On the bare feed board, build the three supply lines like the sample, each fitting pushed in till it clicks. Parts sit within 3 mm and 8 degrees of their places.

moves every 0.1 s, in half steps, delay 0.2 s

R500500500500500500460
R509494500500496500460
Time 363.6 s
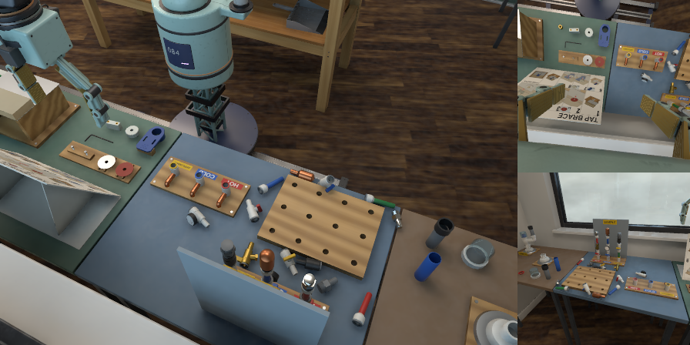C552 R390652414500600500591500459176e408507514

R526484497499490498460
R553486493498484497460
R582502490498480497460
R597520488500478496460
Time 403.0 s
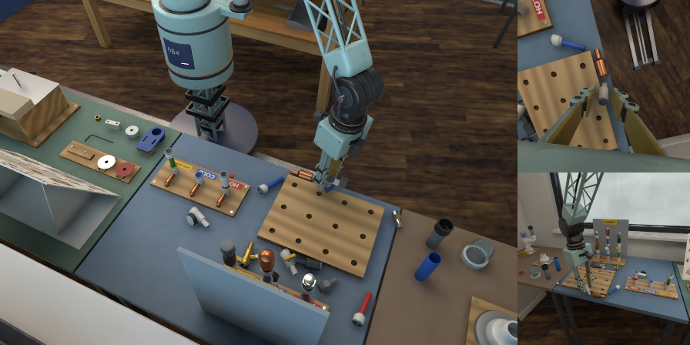C552 R546726422492600503573504568041e504558488

R500500500
hold
hold
hold
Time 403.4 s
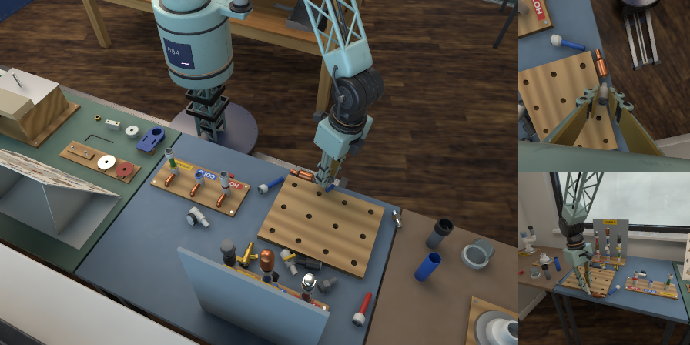C552 R546726422492600503573504568024e504558488

hold
hold
R500494500
R500484500
R500460500500498500500
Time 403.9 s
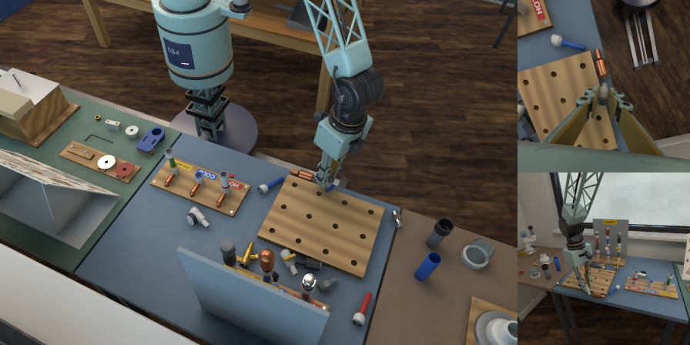C552 R546726422492600503573504568023e504558488

R496438500501492497500
R475424500502474492500
R450422501504458486500
R428430500507450484500
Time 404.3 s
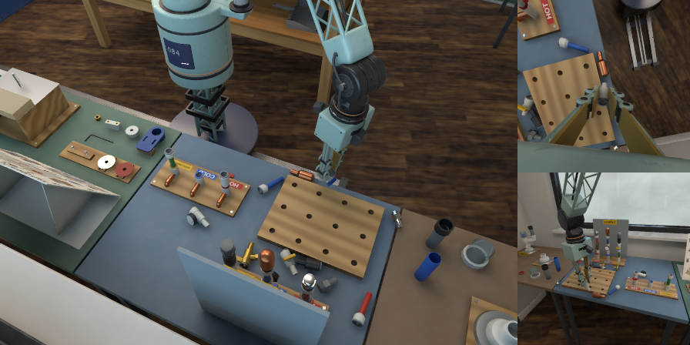C552 R545716422493600502570503572023e502553491

R418444498507450484500
R413460497506452487500
R408464500506452487500
R405470499506452487500
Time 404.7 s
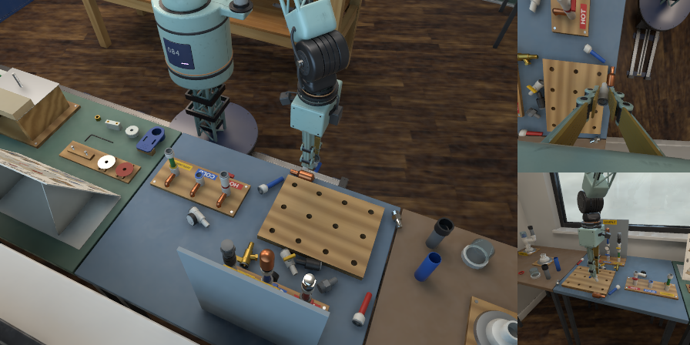C552 R530702422504600504539495592023e487538494

R402476498506452487500
R400480498506450487500
R396482500505448488500
R394488501504448486500
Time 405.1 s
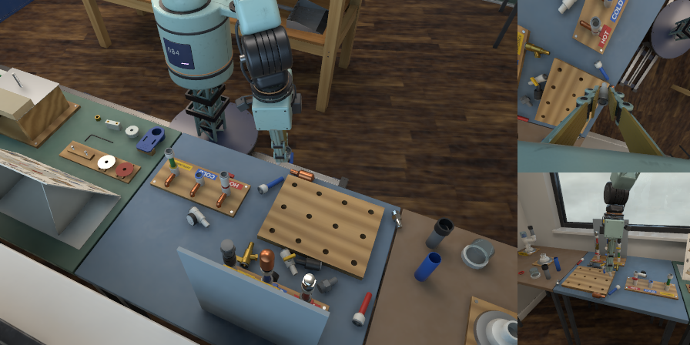C552 R512696422511599509507490599023e470531493

R394492501505448485500
R393496499506448487500
R395502498506448487500
R398508499505448488500
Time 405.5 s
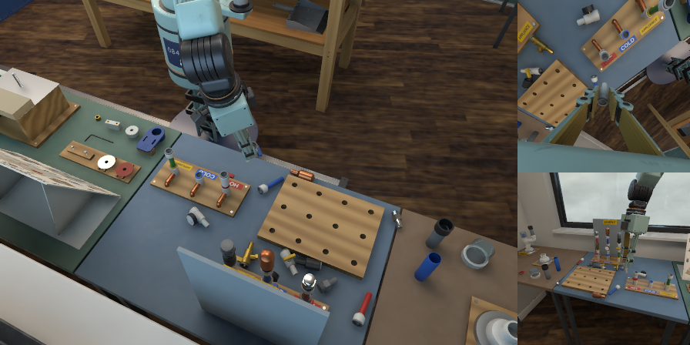C552 R487693422518597518463489592023e453529490

R401514499505446488500
R406524501505446488500
R414532499505448488500
R431542500505454488500
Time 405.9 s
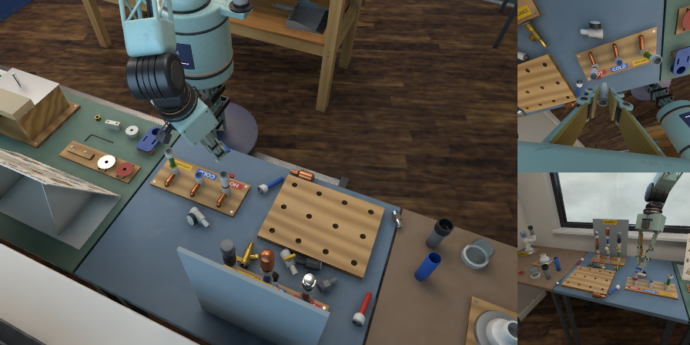C552 R467694422520594528433492574023e440533483

R449548499504460491500
R470550501501470495500
R486544499501480497500
R496530500500490500500
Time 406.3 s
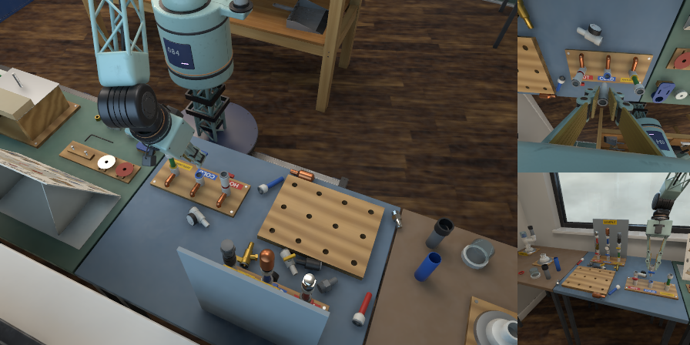C552 R452702422519591537412499547023e431542474

R500514500498496501500
R503504501
hold
hold
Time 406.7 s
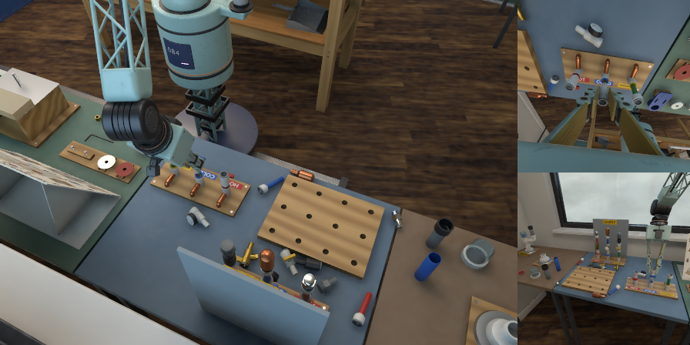C552 R450709422516590540408500538023e432548470

hold
R498508501499506498500
R498514504499508498500
R498516504499506498500
R500516500
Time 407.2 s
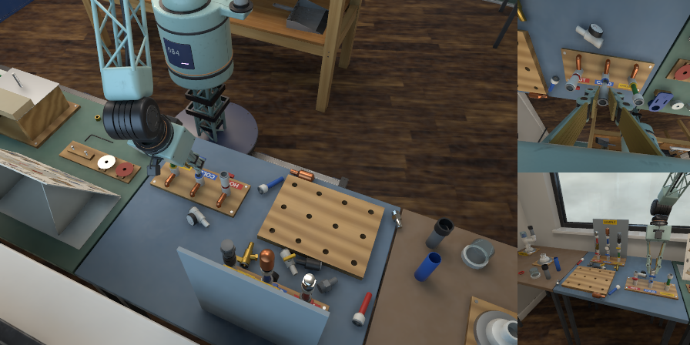C552 R450710422517591539408500540023e431547470

R500518500
R500518500
R500518500
R500520500
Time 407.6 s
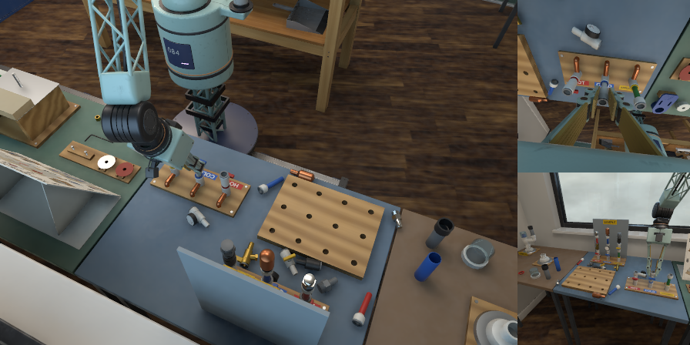C552 R450713422519591538409501542023e430549469

R501522502
R501524502498500501500
R502526503497500502500
R502532503
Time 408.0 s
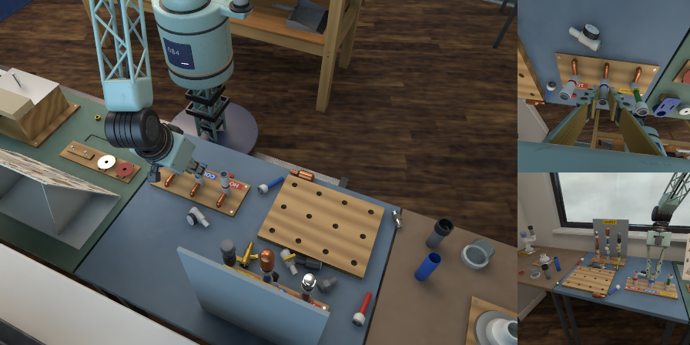C552 R450717423519591538409501542023e431551467

R503534505497500502500
R501534506
hold
hold
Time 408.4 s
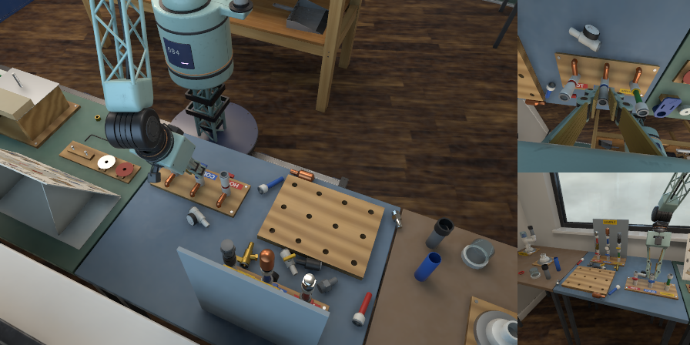C552 R450718422518591538409501542023e431551467

R502524503
R501514502498500501500
R500506500500500500500
R500498500
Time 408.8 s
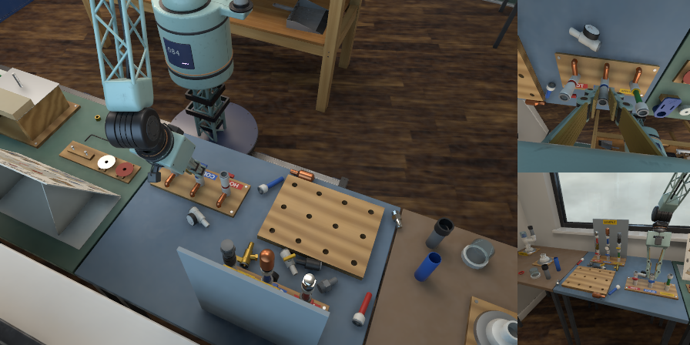C552 R450718422518591538409501542023e431551467

R500496500
hold
hold
R500498500
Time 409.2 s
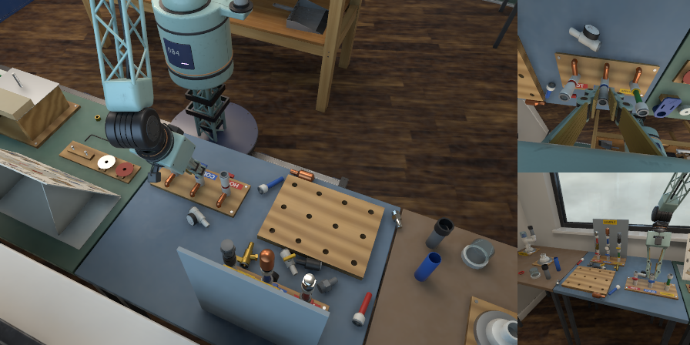C552 R450718422518591538409501542023e431551467

R500500500500500500514
hold
hold
hold
hold
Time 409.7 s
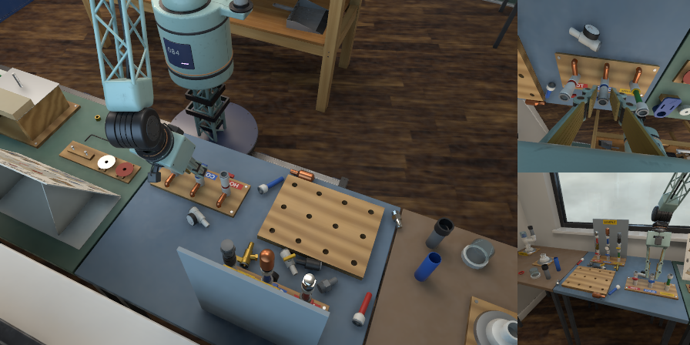C552 R450718422518591538409501542038e431551467

R499492498
R496478493500502500540
R493454483497504502540
R492438470494506506540
R498452453488514511540
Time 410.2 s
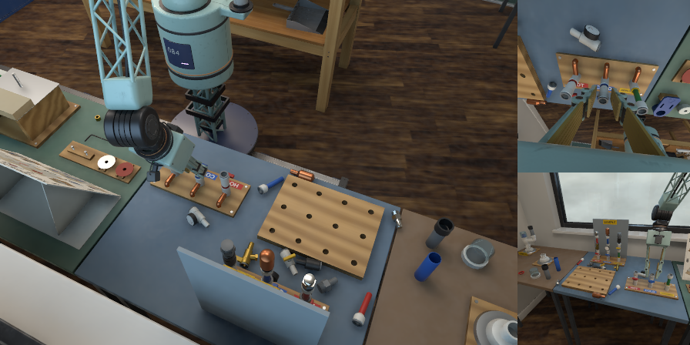C552 R450715422518591538409501543037e430550468

R505484437482520517535
R513514430480524521500
R516530431478524522500
R515544434476522523500
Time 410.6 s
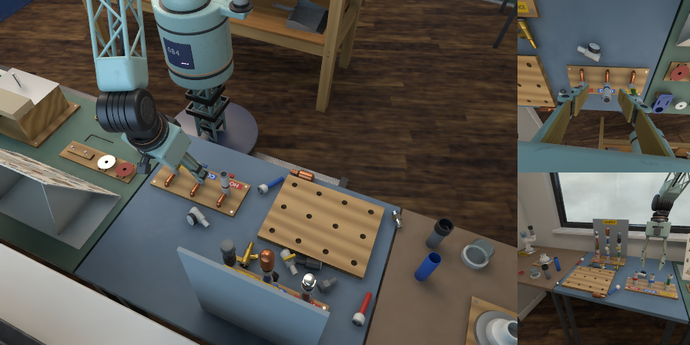C552 R449706412515595528414498551083e432544473

R515550441477520520500
R511550455479518516500
R507552468482514513500
R504540484487510510500
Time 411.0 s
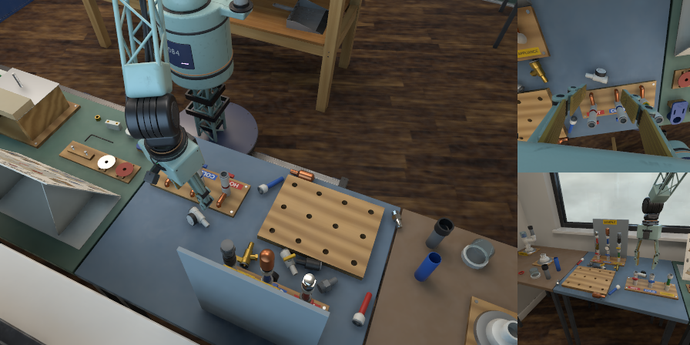C552 R452714398503599513424494565089e440547471

R503526494490506506500
R501514497
hold
R500502500
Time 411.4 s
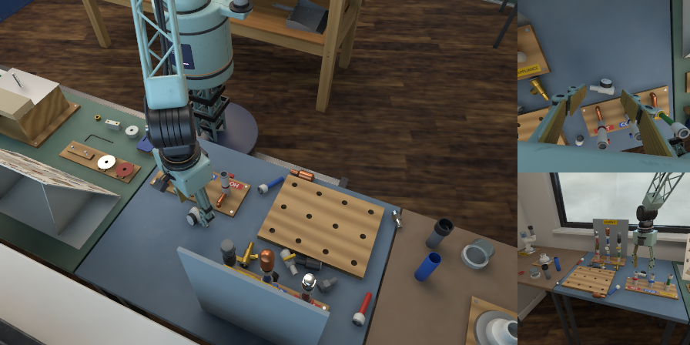C552 R453723394497600505430494572089e444551469

hold
R500504500
R500514500
R501528502
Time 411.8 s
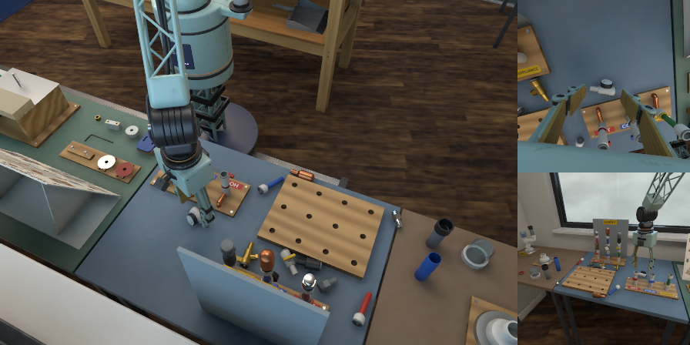C552 R453723394497600503431495572089e444551469

R501538502
R500540500498498501500
R500534500
R500526500
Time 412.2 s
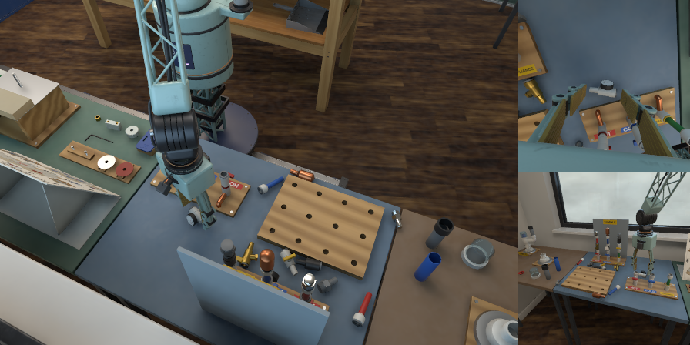C552 R453727394497600504431495572089e445554467

R500516500
R500508500
hold
hold
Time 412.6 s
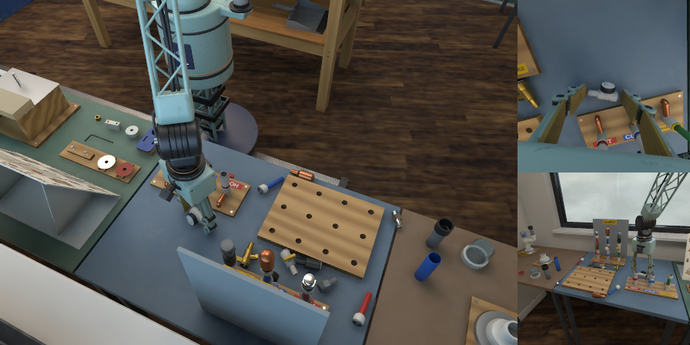C552 R453734394496600503430495571089e445558464

R500498500500500500460
R500500500500500500460
R500500500500500500460
R500500500500500500460
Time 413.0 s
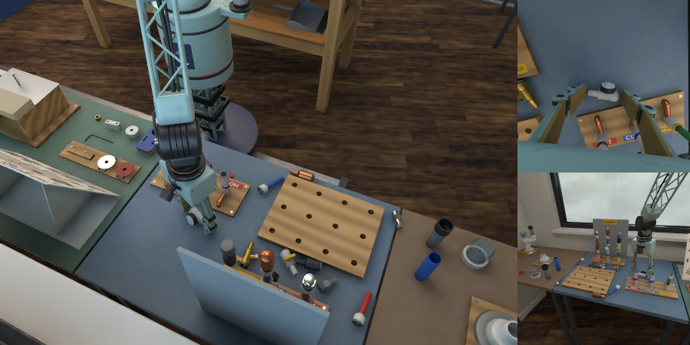C552 R453735394496600503430495571089e445558464

R500500500500500500490
R499500498500500500490
R499500498500500500490
R500500500
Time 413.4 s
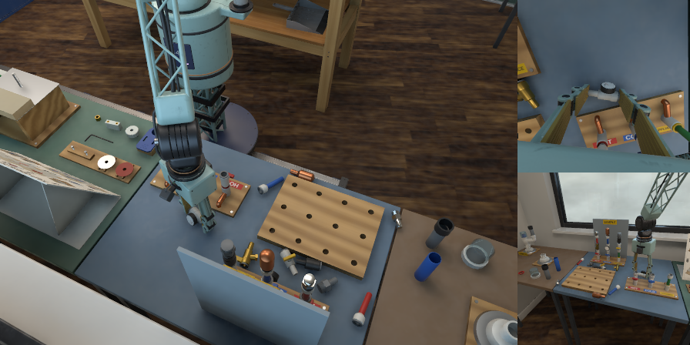C552 R453735394496600503430495571074e445558464

hold
hold
hold
hold
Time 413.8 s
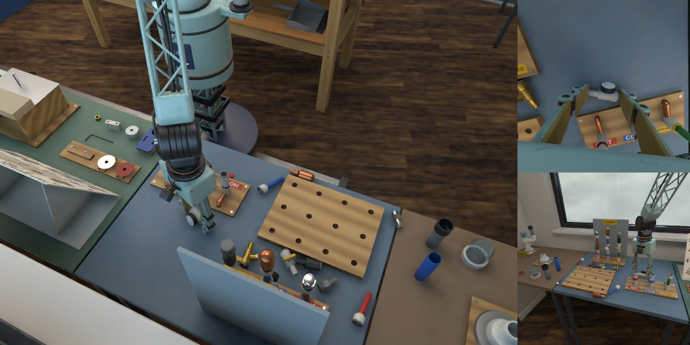C552 R453735394497600503430496571074e445558464

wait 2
R500492500
R499484498
R498468492
R493462483
R486486471
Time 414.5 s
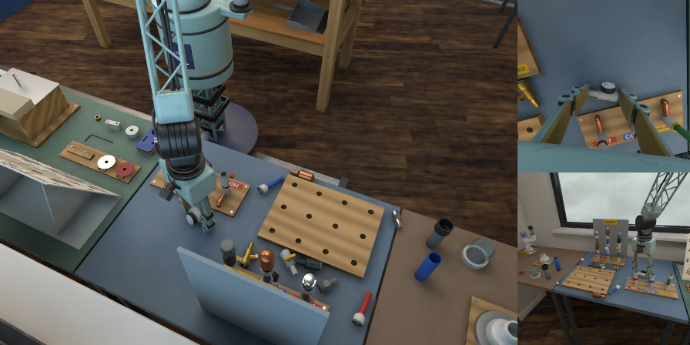C552 R453733394496600503430496571074e445557465

R484520463
R489536472
R495526491
R500514500
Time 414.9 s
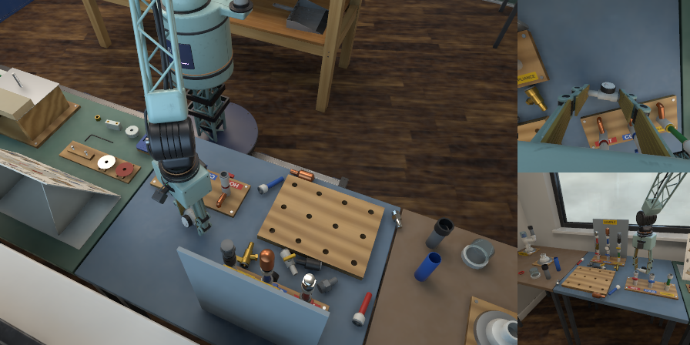C552 R451730388497600504430495571074e443558464

R500508500498500501515
hold
R500502500
hold
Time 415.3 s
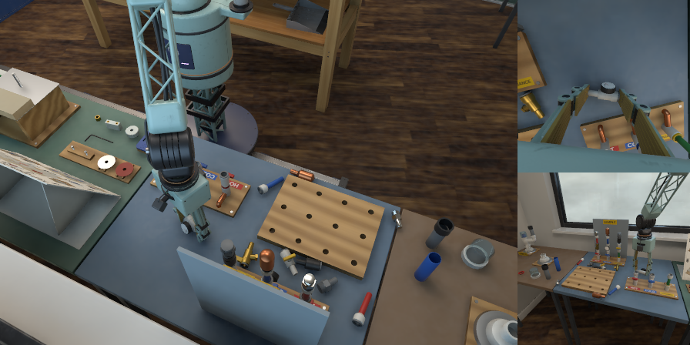C552 R450734387496600503430495571074e443561462

hold
hold
hold
hold
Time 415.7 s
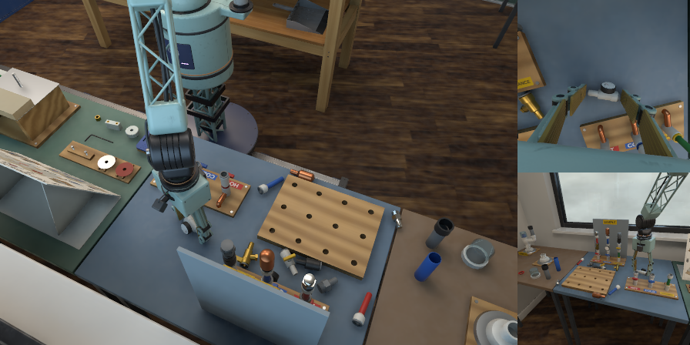C552 R450735387496600503430495571090e443562462

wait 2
R500494500
R500484500
R500464500500504500500
R499448503500510500460
R497448506496528500460
R495458507494546501460
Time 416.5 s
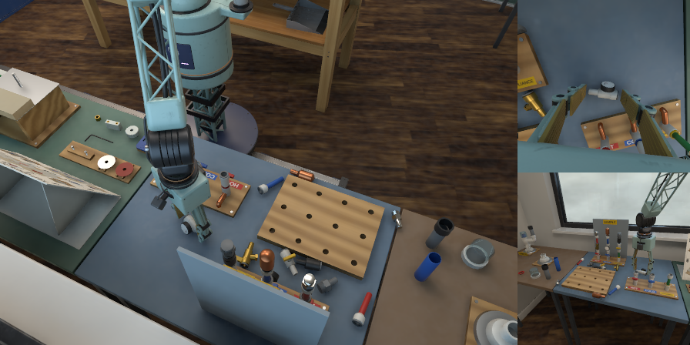C552 R450731387496600503431495572090e443559463

R494472510494554501460
R494478510492554502465
R491482512492554502500
R492486514494554501500
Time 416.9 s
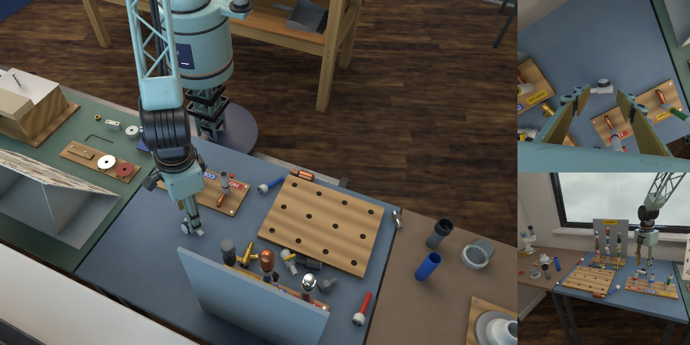C552 R449721388496600500455499589061e442551469

R492490514495554503500
R492494514493554504500
R491494512492554502500
R492498514492556502500
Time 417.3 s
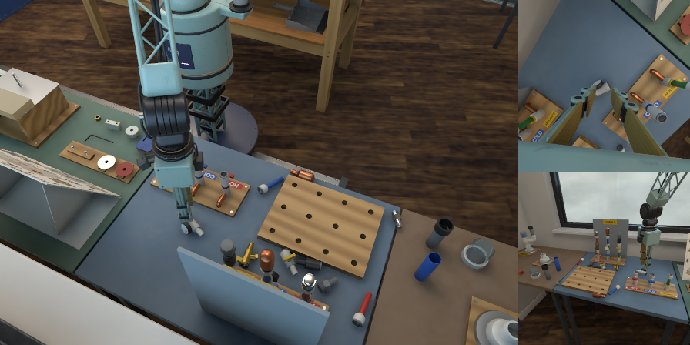C552 R448718391494600496494504600040e442546472

R494502513494556501500
R494506513495552503500
R492510509495548503500
R495512507495542503500
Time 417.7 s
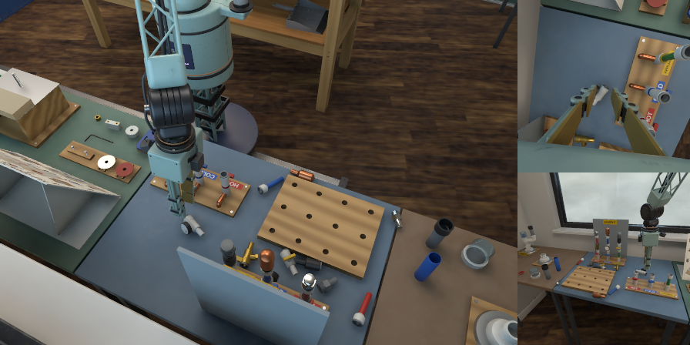C552 R446718394491599493535510593040e443543475

R495516507495534503500
R496516505497528502500
R497514502498520501500
R497510499498512501500
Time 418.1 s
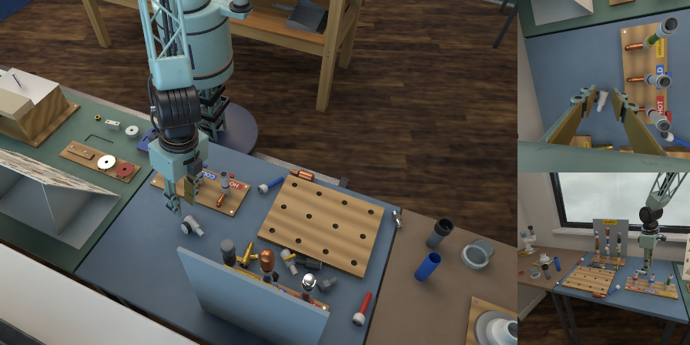C552 R445720396487599492562514577040e444544474

R500504500
hold
hold
hold
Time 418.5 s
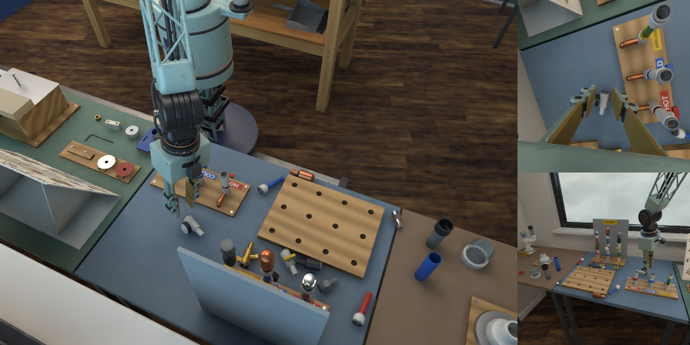C552 R444723396485599492570516570040e445545473

R500514500
R500528500
R499538498
R497540499
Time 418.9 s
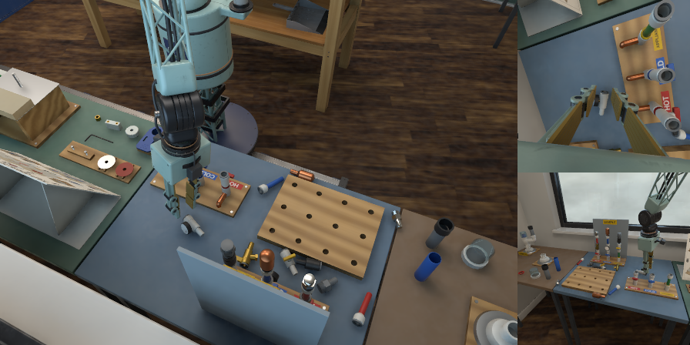C552 R444724396485599492570516570040e445546473

R497534499
R497524499
R500514500
R500510500
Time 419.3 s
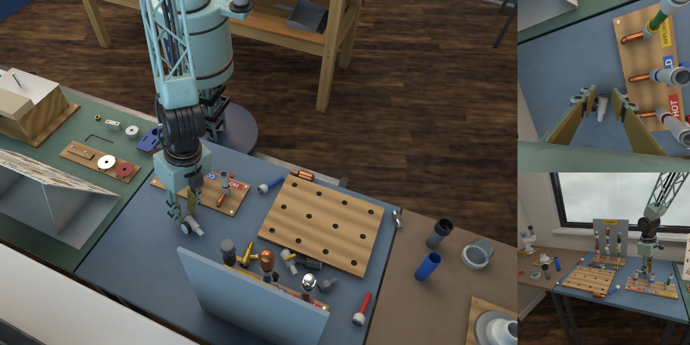C552 R444732396485599493570516570040e446551469

hold
R500500500
hold
R500500500500500500460
hold
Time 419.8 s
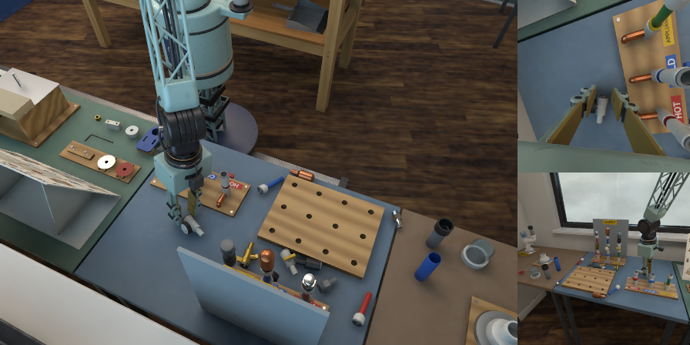C552 R444734396485599492570516570040e446553468

hold
hold
hold
hold
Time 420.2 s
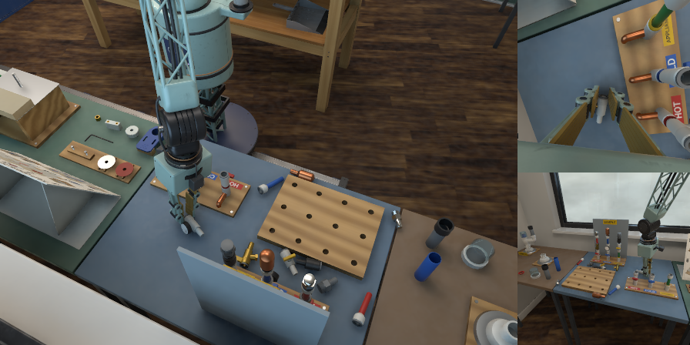C552 R444734396485599492570516570025e446553468

hold
hold
R500492500
R500482500
R501458502499502498500
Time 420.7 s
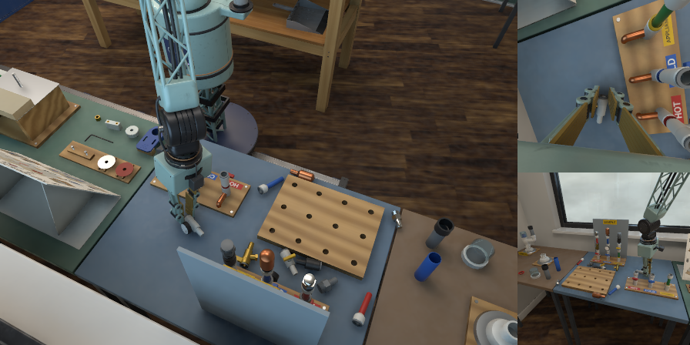C552 R444734396485599492570516570024e446553468

R504434507501508497500
R507404521502518492500
R513390534505528488500
R515384547507536484500
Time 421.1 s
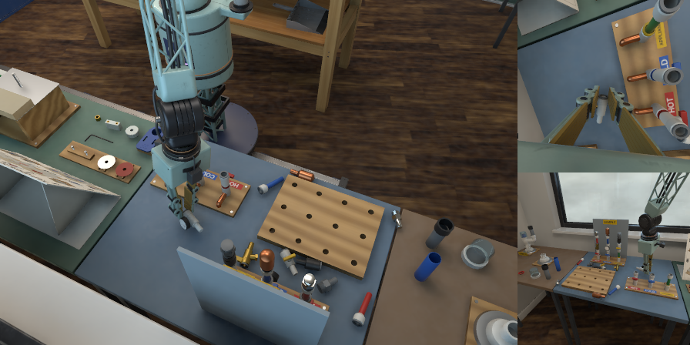C552 R444725397486599492572516568024e445547472

R519390554511542480500
R518398556516546475500
R518408556520548470500
R516420553522546469500
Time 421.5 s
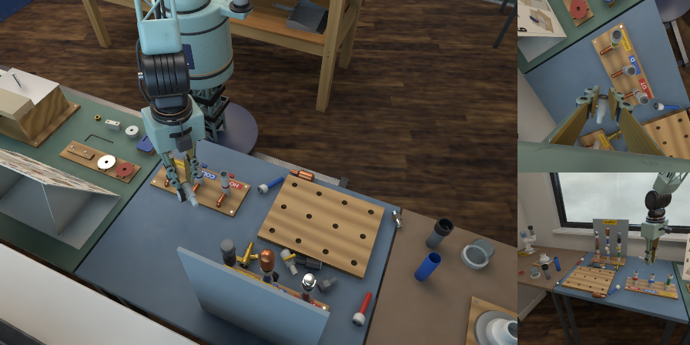C552 R447705404493600495585508552024e441529487

R514430549523544468500
R511438544524544466500
R511444540523544464500
R509452536525542463500
